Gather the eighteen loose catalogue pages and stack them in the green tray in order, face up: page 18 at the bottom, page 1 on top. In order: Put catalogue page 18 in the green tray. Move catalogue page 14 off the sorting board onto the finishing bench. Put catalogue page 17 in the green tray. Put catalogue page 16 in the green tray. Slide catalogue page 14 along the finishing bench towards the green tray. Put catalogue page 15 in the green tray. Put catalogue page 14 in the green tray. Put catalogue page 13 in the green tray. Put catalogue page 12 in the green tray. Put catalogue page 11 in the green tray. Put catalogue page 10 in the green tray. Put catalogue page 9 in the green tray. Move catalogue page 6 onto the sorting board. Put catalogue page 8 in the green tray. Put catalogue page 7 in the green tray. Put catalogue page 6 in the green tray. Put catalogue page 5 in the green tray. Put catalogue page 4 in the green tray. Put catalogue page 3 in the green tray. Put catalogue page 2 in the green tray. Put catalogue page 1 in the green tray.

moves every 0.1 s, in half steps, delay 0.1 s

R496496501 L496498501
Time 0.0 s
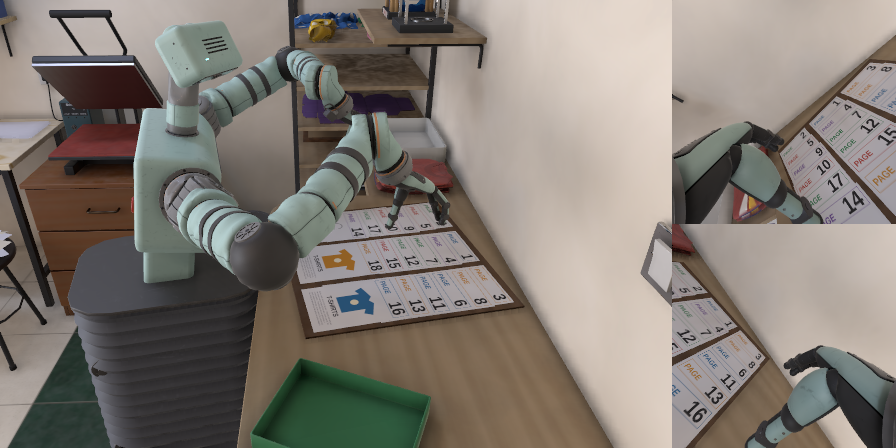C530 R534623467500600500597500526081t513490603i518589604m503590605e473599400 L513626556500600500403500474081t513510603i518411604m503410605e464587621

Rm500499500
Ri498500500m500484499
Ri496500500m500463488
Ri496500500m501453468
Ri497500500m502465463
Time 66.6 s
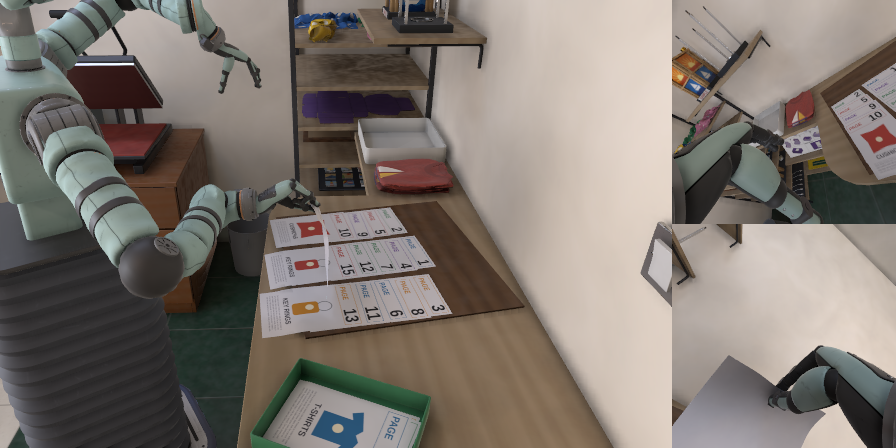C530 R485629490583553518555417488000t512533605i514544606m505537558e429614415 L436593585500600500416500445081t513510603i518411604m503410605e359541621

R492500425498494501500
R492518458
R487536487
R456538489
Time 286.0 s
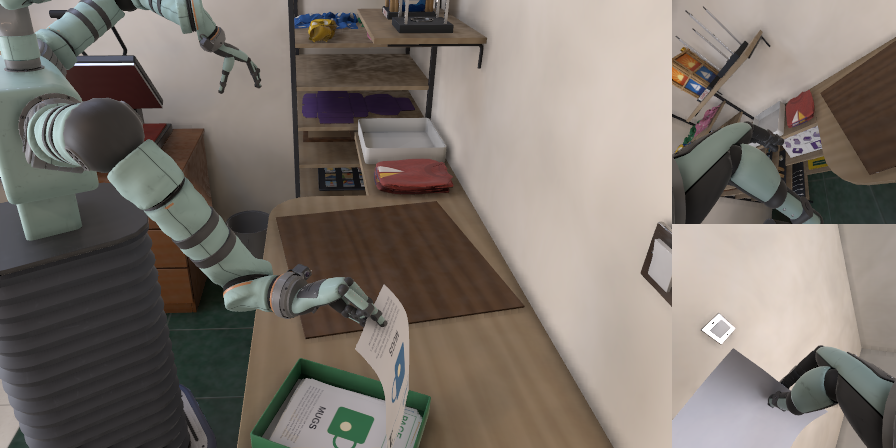C530 R511622394582550471538416462000t513533605i514545606m506537558e425560408 L436593585500600500416500445081t513510603i518411604m503410605e359542621

R454576520
R424548532
R413540537500502500500
R417544536501502502500
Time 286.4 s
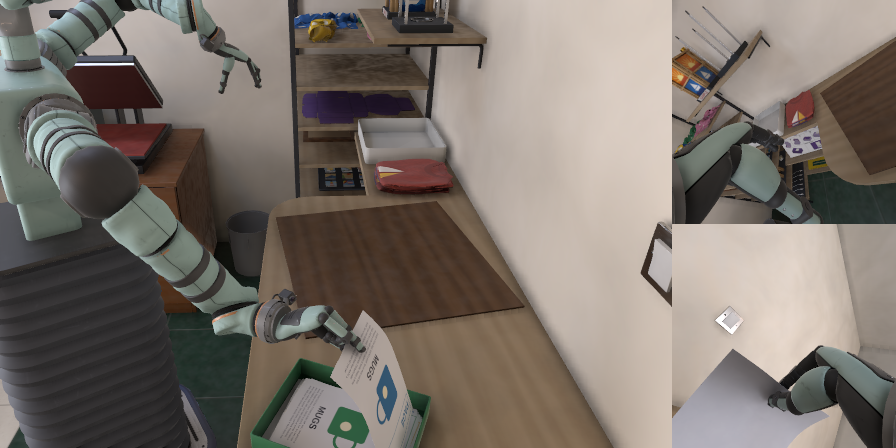C530 R502638398581550471538416462000t513533605i514545606m506537558e423574403 L436593584500600500416500445081t513510603i518411604m503410605e359542621

R428558530503502508500
R442572523506502513500
R463584514509500520500
R481586506511500526500e493546498
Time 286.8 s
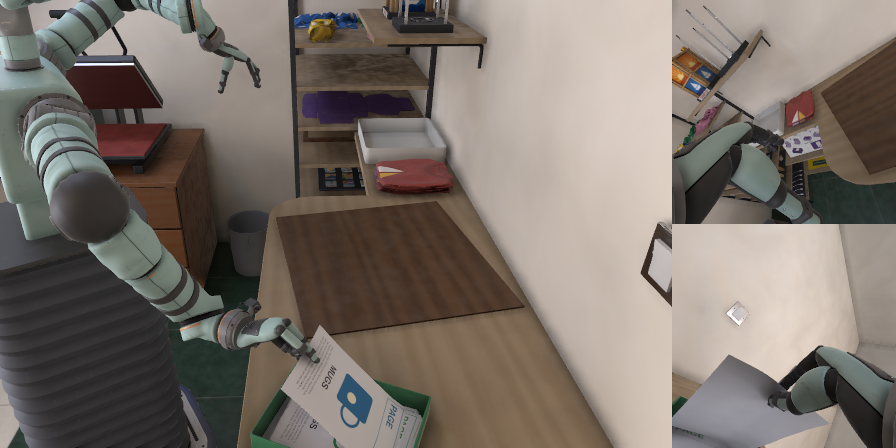C530 R487651405578555471542419459000t513533605i514545606m506537558e419583400 L436593585500600500416500445081t513510603i518411604m503410605e359542621

R491572503509500522500e499538503
R495550504506500517500
R497522503
hold
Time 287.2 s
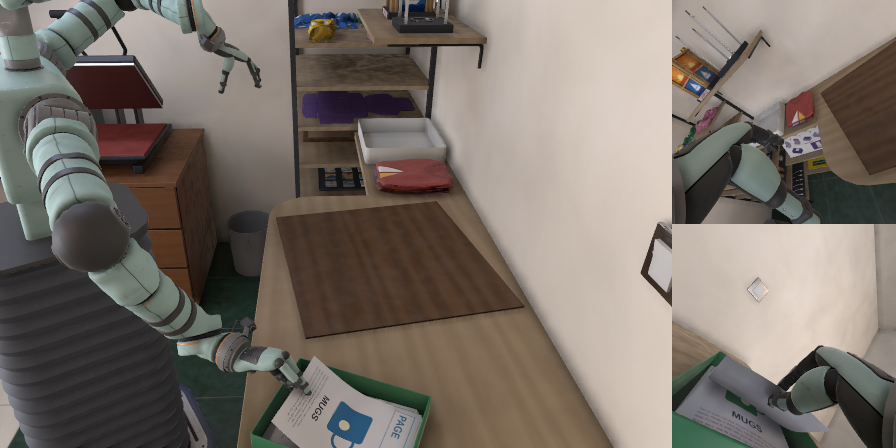C530 R484669406568569474554429455000t513533605i514545606m506537558e418592400 L436593585500600500416500445081t513510603i518411604m503410605e359542621

hold
R497496499
hold
Rt501505499i501496499
